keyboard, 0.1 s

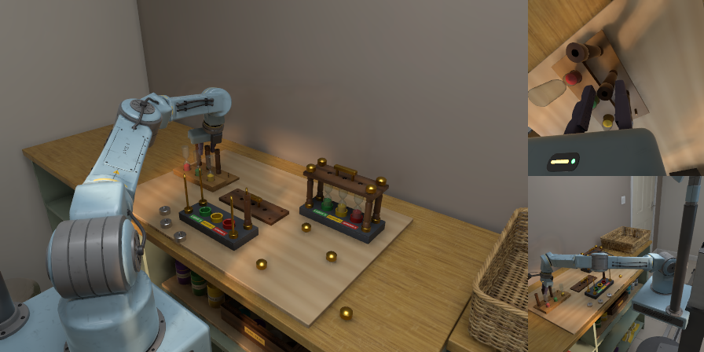R -184 519 1229, -17 94 30, 88 1 48, 31. Base. Camera 614, 0 45 89, 100 1 0

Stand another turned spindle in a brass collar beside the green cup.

> f1 x31
